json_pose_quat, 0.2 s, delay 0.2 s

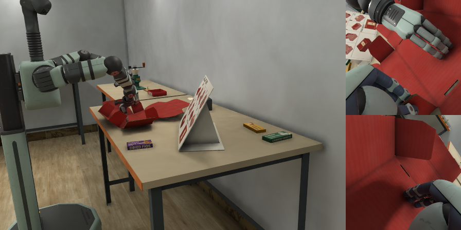R 480 24 13, 1 3 -100, -2 100 3, 81, tips 13 -10 103, 18 89 104, 4 90 105, -11 90 102. L 580 133 68, 4 -2 -100, 1 100 -2, 0, tips 11 -31 104, 16 -42 104, 1 -42 105, -10 -42 102. Base. Camera -33 -1718 470, 42 87 -25, 90 -44 -5
{"right": {"position": [0.480, 0.024, 0.013], "rotation": [0.003, -0.010, 1.000, 0.017], "gripper": 0.081, "thumb": [0.013, -0.010, 0.103], "index": [0.018, 0.089, 0.104], "middle": [0.004, 0.090, 0.105], "ring": [-0.011, 0.090, 0.102]}, "left": {"position": [0.580, 0.133, 0.068], "rotation": [0.022, 0.003, 1.000, -0.008], "gripper": 0.000, "thumb": [0.011, -0.031, 0.104], "index": [0.016, -0.042, 0.104], "middle": [0.001, -0.042, 0.105], "ring": [-0.010, -0.042, 0.102]}, "base": [0.000, 0.000, 0.000]}

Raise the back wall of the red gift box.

{"right": {"position": [0.479, 0.022, 0.000], "rotation": [-0.002, -0.003, 1.000, 0.011], "gripper": 0.072, "thumb": [0.018, -0.006, 0.104], "middle": [0.001, 0.085, 0.106]}, "left": {"position": [0.546, 0.130, 0.065], "rotation": [0.051, 0.004, 0.998, -0.025], "thumb": [0.015, -0.056, 0.093], "index": [0.016, -0.033, 0.099], "middle": [0.004, -0.034, 0.101], "ring": [-0.010, -0.038, 0.100]}}
